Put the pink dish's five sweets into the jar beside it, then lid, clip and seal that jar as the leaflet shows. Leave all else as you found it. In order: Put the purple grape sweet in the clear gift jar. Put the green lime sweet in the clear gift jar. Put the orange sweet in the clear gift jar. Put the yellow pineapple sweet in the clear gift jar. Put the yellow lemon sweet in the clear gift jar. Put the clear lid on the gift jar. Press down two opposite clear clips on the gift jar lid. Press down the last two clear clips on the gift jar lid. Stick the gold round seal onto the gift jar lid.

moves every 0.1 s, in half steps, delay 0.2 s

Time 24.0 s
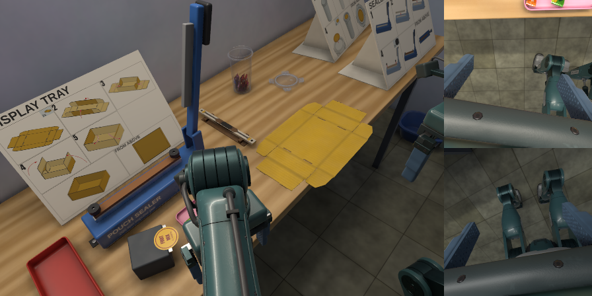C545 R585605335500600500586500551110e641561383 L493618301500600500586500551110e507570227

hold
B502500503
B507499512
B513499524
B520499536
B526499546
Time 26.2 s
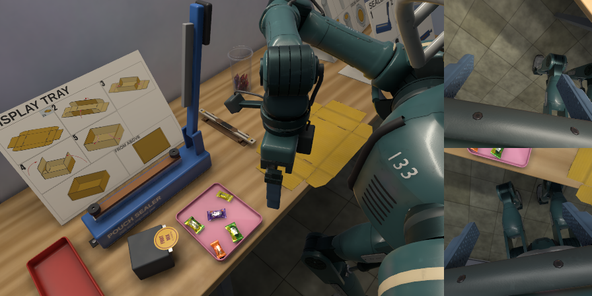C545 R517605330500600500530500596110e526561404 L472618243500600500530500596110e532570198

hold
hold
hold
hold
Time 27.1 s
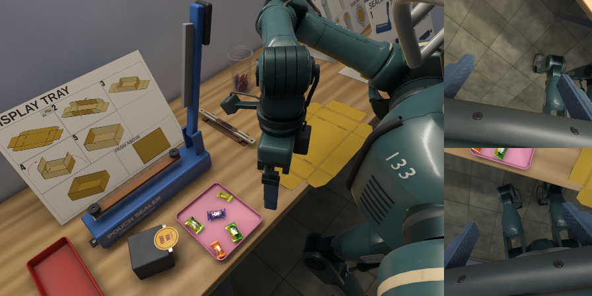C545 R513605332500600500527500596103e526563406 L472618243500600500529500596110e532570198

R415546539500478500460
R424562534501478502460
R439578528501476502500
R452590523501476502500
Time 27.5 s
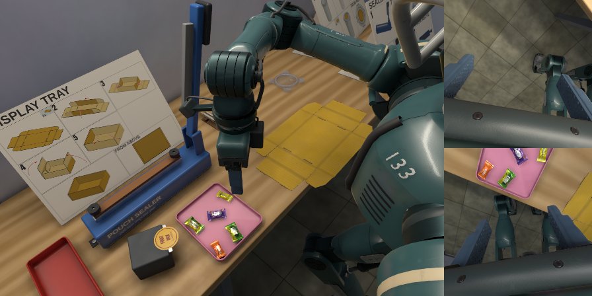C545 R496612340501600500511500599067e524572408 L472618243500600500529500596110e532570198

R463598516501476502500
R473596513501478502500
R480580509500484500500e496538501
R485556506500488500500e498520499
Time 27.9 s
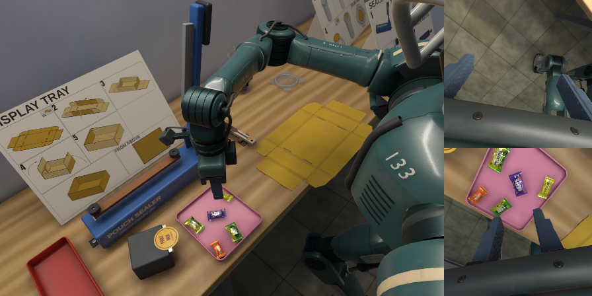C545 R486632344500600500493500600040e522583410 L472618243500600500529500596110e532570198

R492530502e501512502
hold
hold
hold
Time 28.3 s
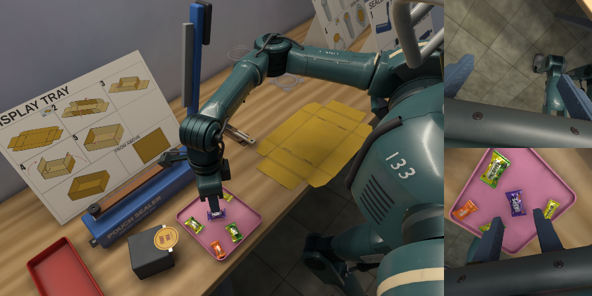C545 R483642345500600500486500599040e522587410 L472618243500600500529500596110e532570198

hold
hold
R498522501
R498544499
R499552496
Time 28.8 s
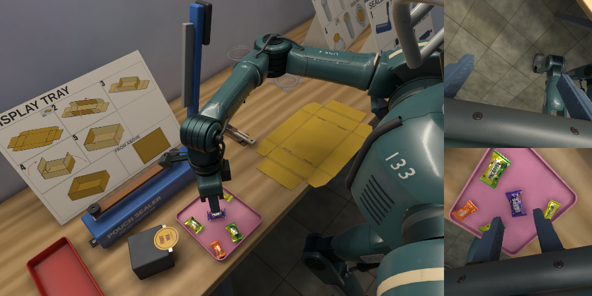C545 R483642345500600500486500599040e522587410 L472618243500600500529500596110e532570198

R499546496
R499538498
R500530500
R500516500
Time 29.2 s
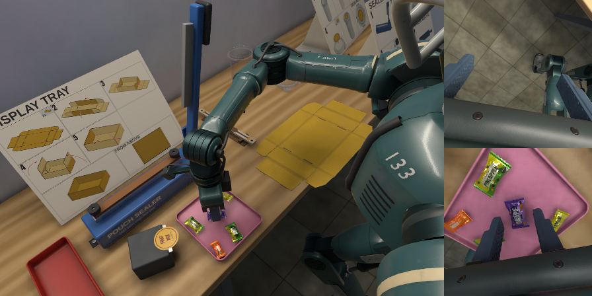C545 R483653344500600500486500599040e521593409 L472618243500600500529500596110e532570198

hold
hold
R501500502500500500475
hold
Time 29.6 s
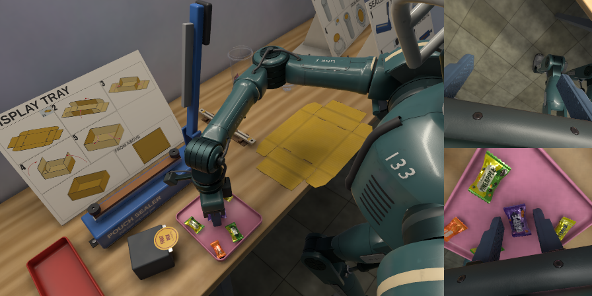C545 R483656344500600500486500599040e521594409 L472618243500600500529500596110e532570198

R500500500
hold
R500496500
R501472502
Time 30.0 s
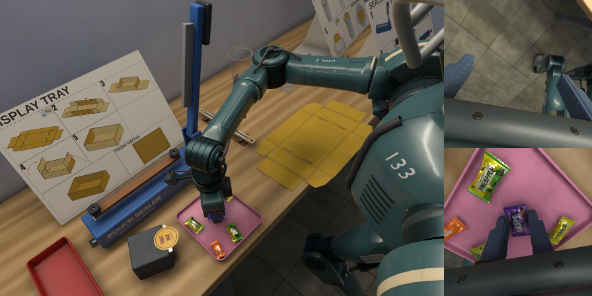C545 R483656345500600500486500599026e522594409 L472618243500600500529500596110e532570198

R506446507500504500500
R521426524500514500500
R536418542500522500500
R548424558500526500500
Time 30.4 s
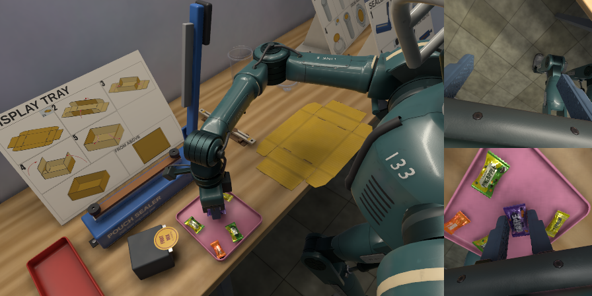C545 R484648346500600500489500599026e523589412 L472618243500600500529500596110e532570198

R557440568499526498500
R563456576499526498500
R567468582499526498500
R567472584499528498500
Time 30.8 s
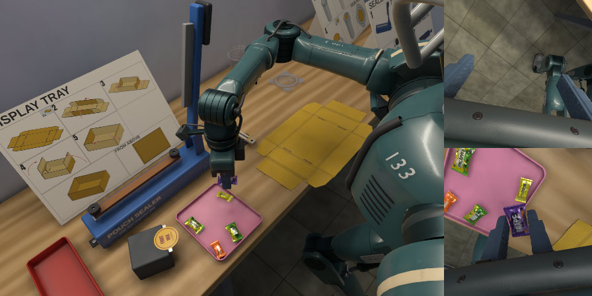C545 R495633359499600500507500600026e533582427 L472618243500600500529500596110e532570198

R569472583501528498500e584488569
R569472583501526498500e591488563
R567472584499526498500e600492558
R562472587499526498500
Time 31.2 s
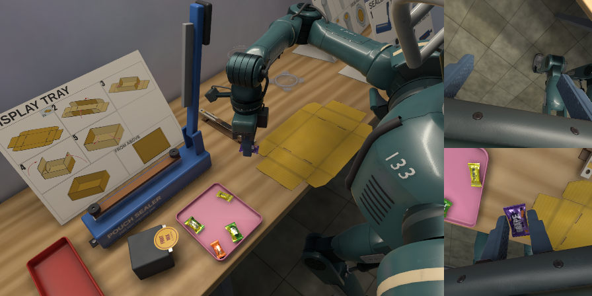C545 R509627377499600500527500596026e551580442 L472618243500600500529500596110e532570198

R555472591500528500500
R542474598500528500500
R527476604501528498500
R507480606501528498500
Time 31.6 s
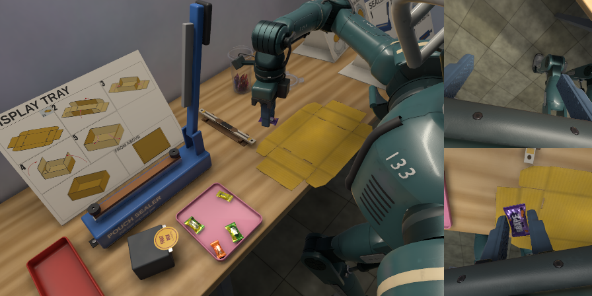C545 R521620397499600499546501589026e574581452 L472618243500600500529500596110e532570198

R491482608502528499500
R481484608500528500500
R475486610500528500500e519498501
R470488607502526499500
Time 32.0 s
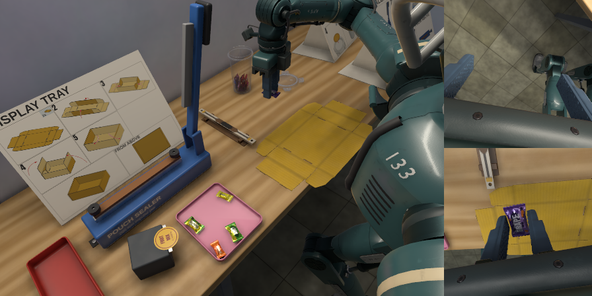C545 R522616419500600500564501577026e586583454 L472618243500600500529500596110e532570198

R470486607502526499500
R470488607502526499500
R471490609502526499500
R470494607502526501500
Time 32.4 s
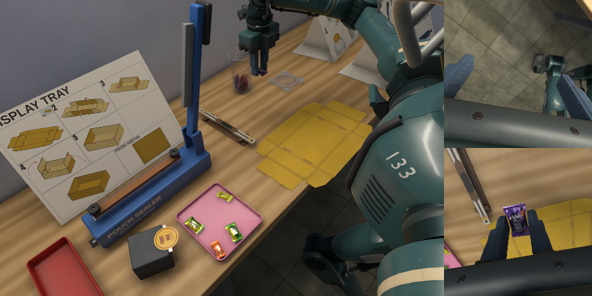C545 R515613442500600499578501563026e585582454 L472618243500600500529500596110e532569198

R468498608502526501500
R468502608502526499500
R471506603504524499500
R477508585504520501500
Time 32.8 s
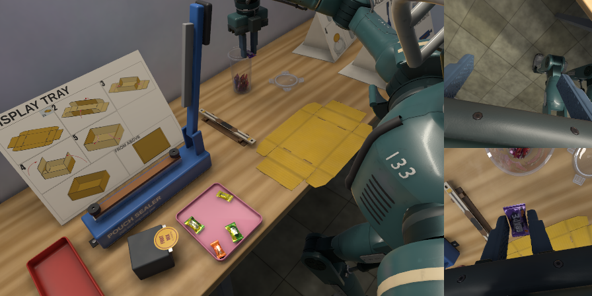C545 R509611465500600499588501547026e577581453 L472618243500600500529500596110e532569198

R483506562502516501500
R490504534502508499500
hold
hold
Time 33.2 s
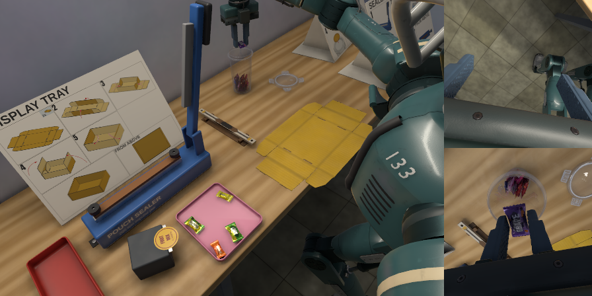C545 R504612481500600499594501534026e569579450 L472618243500600500529500596110e532569198

hold
R498520499
R498538499
R499550498
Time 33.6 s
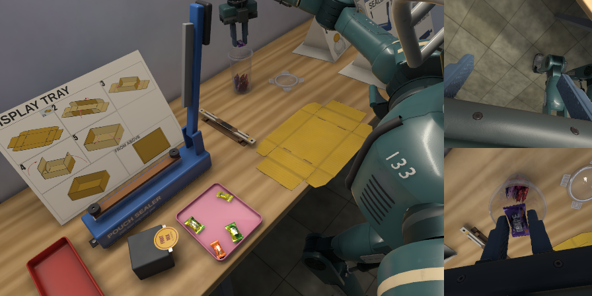C545 R504613482500600500594500534026e569580451 L472618243500600500529500596110e532569198

R500554500e514514505
R500556500
R500552500
R500548500
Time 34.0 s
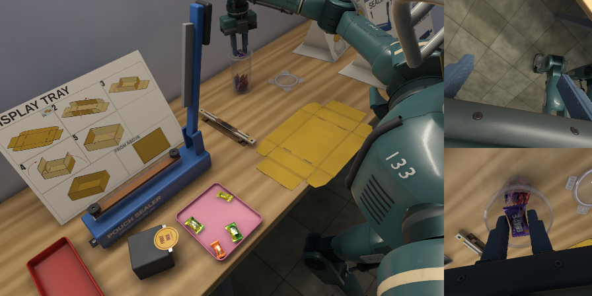C545 R504624481500600500594500534026e571584452 L472618243500600500529500596110e532570198

R500540500500500500510
R500522500500500500509
R500506500
hold
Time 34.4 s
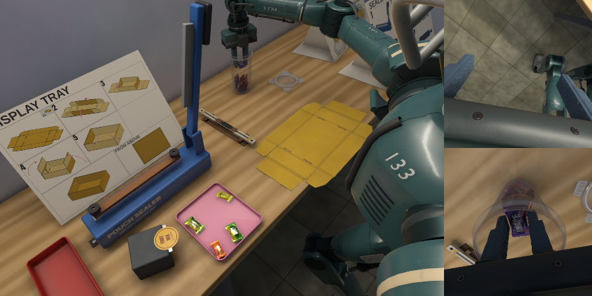C545 R503634481500600500594500534032e572587452 L472618243500600500529500596110e532570198

R500496500
R500474500
R500446500
R500420500
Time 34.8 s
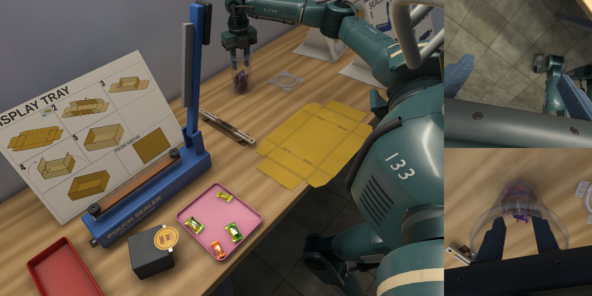C545 R504633481500600500594500534035e572586452 L472618243500600500529500596110e532570198

R500410494500500500505
R509428464
R517460431500498500500
R526486410
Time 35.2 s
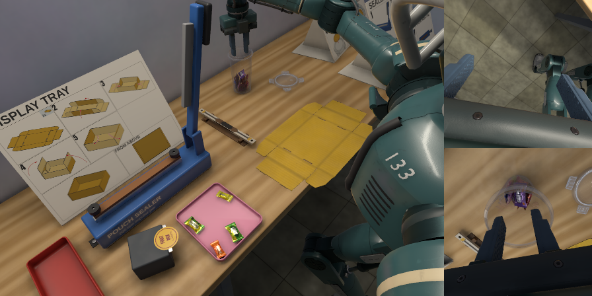C545 R504616480500600500594500534040e572580451 L472618243500600500529500596110e532570198

R528498402
R529504397498498499500
R528508395
R529510397498498501500e528500503
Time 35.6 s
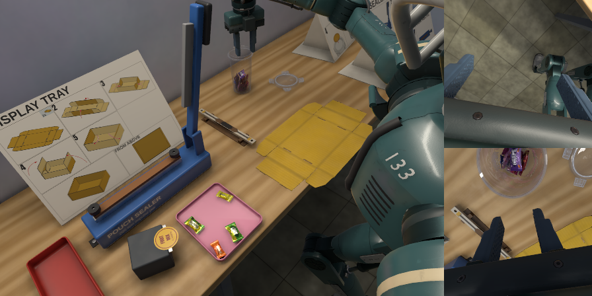C545 R509613461499600501594500535040e582582454 L472618243500600500529500596110e532570198

R529512397498498501500
R529512397498498499500
R528512395498498499500
R528512395498498499500
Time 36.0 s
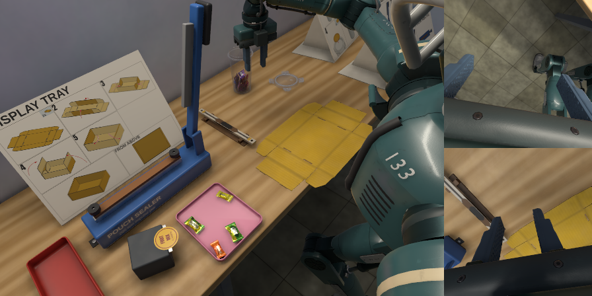C545 R516615439499600501593500537040e586583454 L472618243500600500529500596110e532570198

R526512396498496499500
R522514395
R515514393
R503516394498498501500e444484490
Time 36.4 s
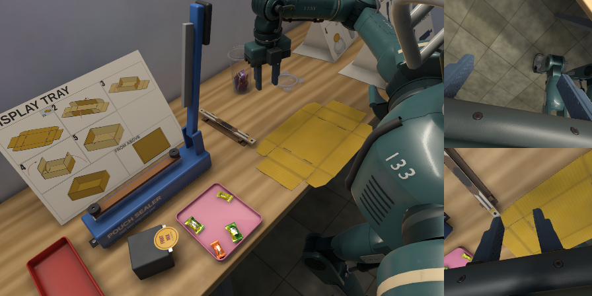C545 R522617417500600501592500539040e583582454 L472618243500600500529500596110e532570198

R493516394e427478482
R481518395498498499500e410480472
R469518398498496499500
R460520403
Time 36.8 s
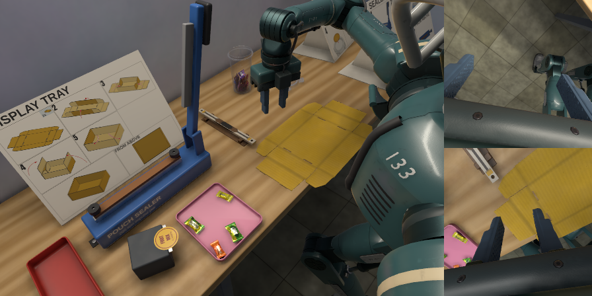C545 R523620394499600501592500540040e567578450 L472618243500600500529500596110e532570198

R454520404
R452520405500498500500
R451520407e411492430
R453520409498498501500
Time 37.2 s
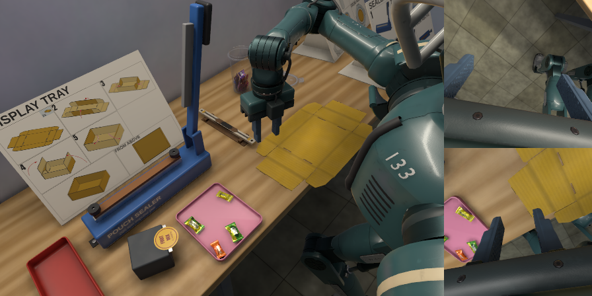C545 R514624373500600500591500541040e546577438 L472618243500600500529500596110e532570198

R451522409499498502500
R451530409499496502500
R454540413
R458548418
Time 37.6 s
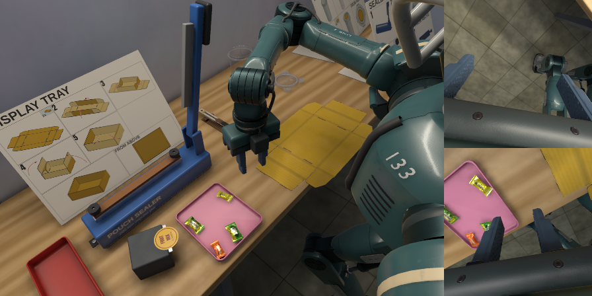C545 R504629353500600500590500543040e530577421 L472618243500600500529500596110e532569198

R459550424500498500500
R468544440
R477534459499498502500
R487518483
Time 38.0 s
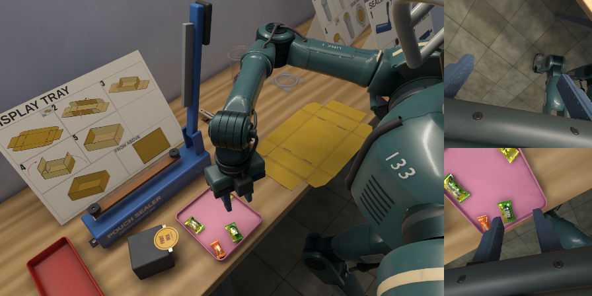C545 R496639336501600501590499544040e520582405 L472618243500600500529500596110e532569198

R497506495
hold
hold
R501522502
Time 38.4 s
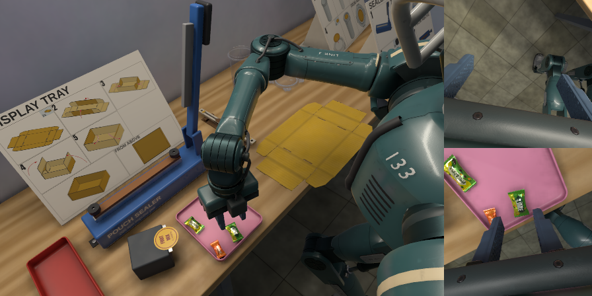C545 R494642332500600500589500545040e519584403 L472618243500600500529500596110e532570198

R501546504500502500500
R501552504
R501546502
R501538502
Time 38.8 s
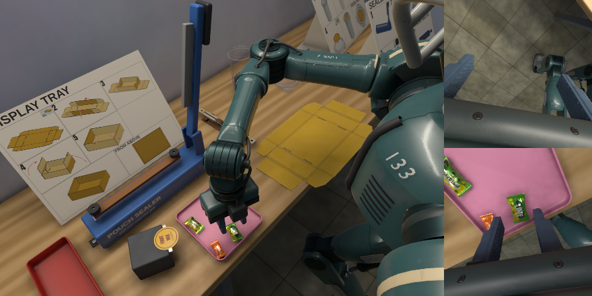C545 R494650332500600500590500544040e519588403 L472618243500600500529500596110e532570198

R500530500
R500516500
hold
hold
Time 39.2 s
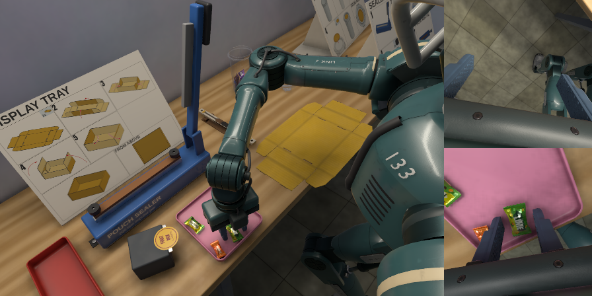C545 R494656332500600500590500544040e519591403 L472618243500600500529500596110e532570198

R500500500500500500476
hold
hold
hold
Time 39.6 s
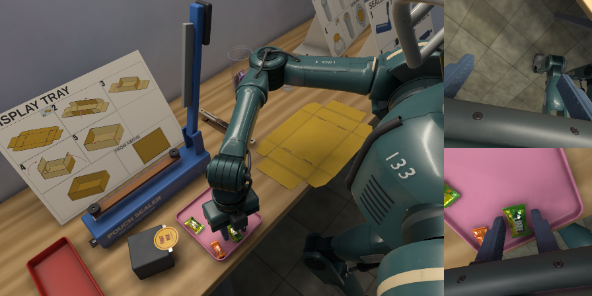C545 R494656332500600500590500544027e519591403 L472618243500600500529500596110e532570198

R500496500
R501474502
R504448507
R515430525499502498500
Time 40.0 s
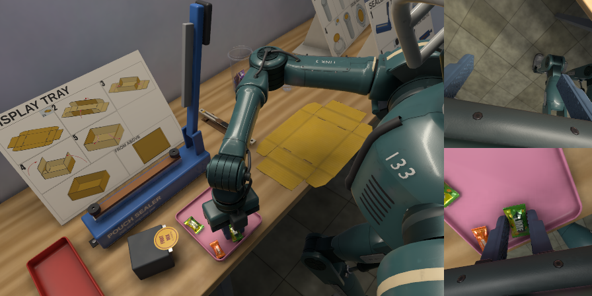C545 R494654333499600500590500544026e519590403 L472618243500600500529500596110e532570198

R525422547e526450551
R534430566500502500500e535456563
R541442576500502500500e547468577
R543458584499502498500
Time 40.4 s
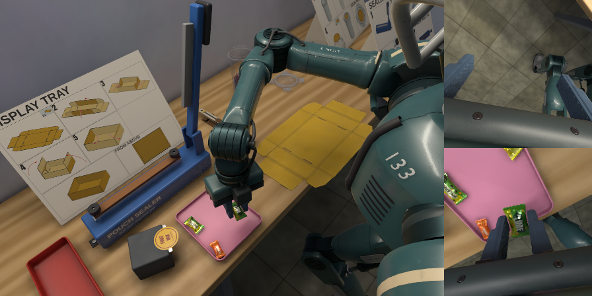C545 R499638342499600500590501543026e524581413 L472618243500600500529500596110e532570198

R546468589501502498500
R547474591
R547474593499502498500
R547474591
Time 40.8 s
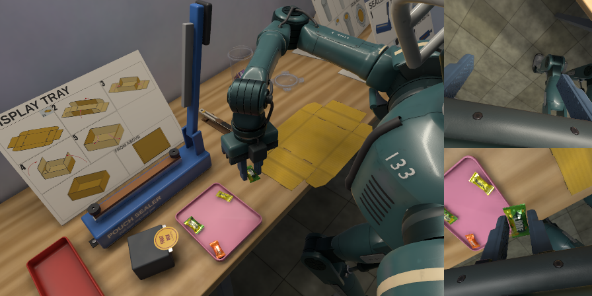C545 R508630361499600500591501542026e537578430 L472618243500600500529500596110e532570198

R549474593502502499500
R547474593502502499500
R543472594e600502550
R538474596499502498500e602504541
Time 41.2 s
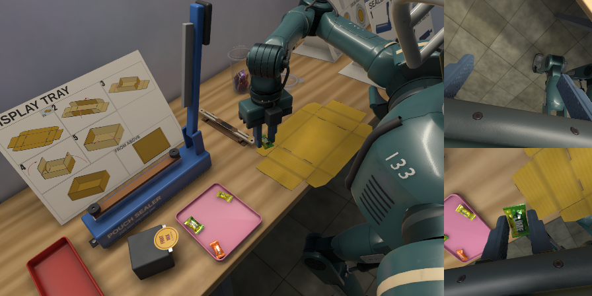C545 R518625381499600500591501541026e557578445 L472618243500600500529500596110e532570198

R528476600e597510532
R517478603502502499500e584510521
R505478604502504499500
R492480603
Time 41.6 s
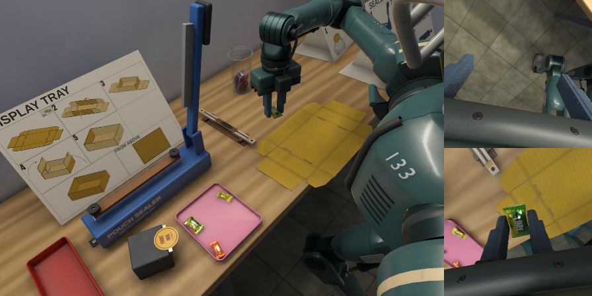C545 R524619402500600499592501539026e578580453 L472618243500600500529500596110e532570198

R482484604
R476486604502502499500
R471486603
R469486603502502499500
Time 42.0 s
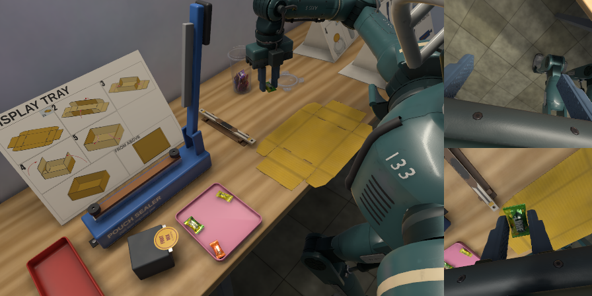C545 R520615425500600499593500538026e586582454 L472618243500600500529500596110e532570198

R469486603
R471486603502502501500
R471490603502502501500
R469494603e472488495
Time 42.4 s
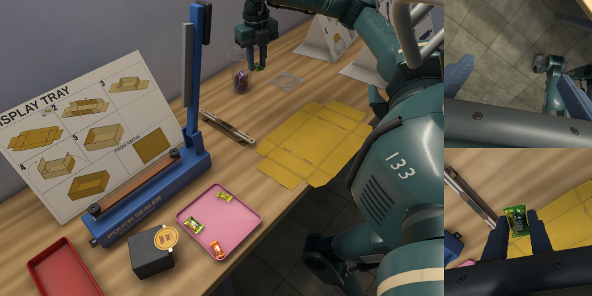C545 R514612447500600499593500536026e584582454 L472618243500600500529500596110e532570198

R469498603502502499500e465486493
R469502601502504501500e454488491
R470506597e449490488
R476506581
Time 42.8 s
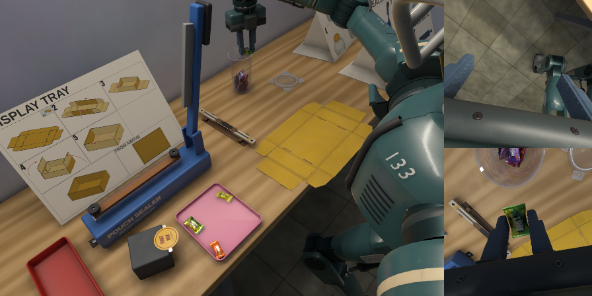C545 R507611468500600499594500535026e577580453 L472618243500600500529500596110e532570198

R482506556
R489504530
hold
hold
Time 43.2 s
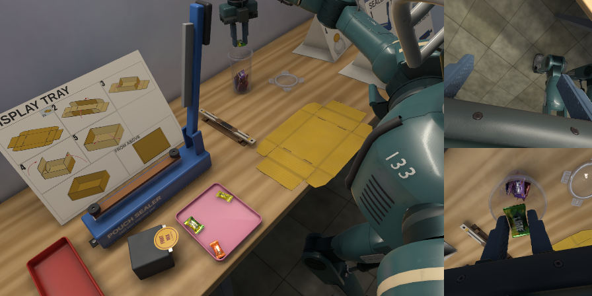C545 R504612481500600499594501534026e569578450 L472618243500600500529500596110e532570198

hold
R500520500
R500540500
R502552499
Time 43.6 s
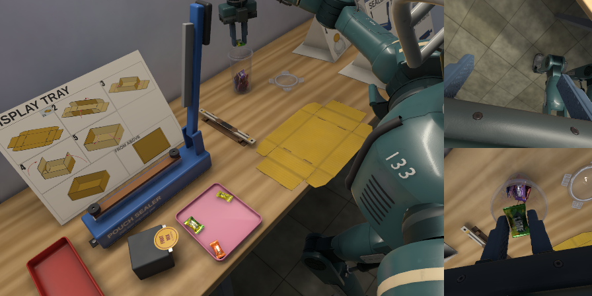C545 R503614481500600500594500534026e569579450 L472618243500600500529500596110e532570198

R500554500
R500554500
R500554500
R501548502
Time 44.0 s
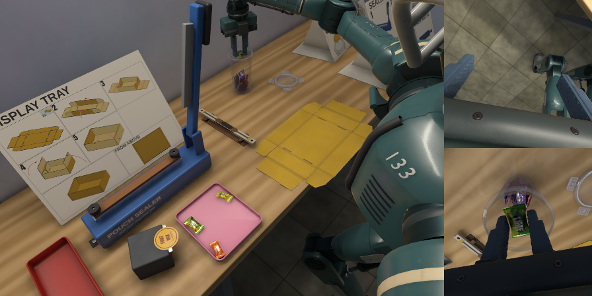C545 R503625481500600500594500535026e571584452 L472618243500600500529500596110e532570198

R500540500500502500510
R500522500500500500509
hold
R500500500
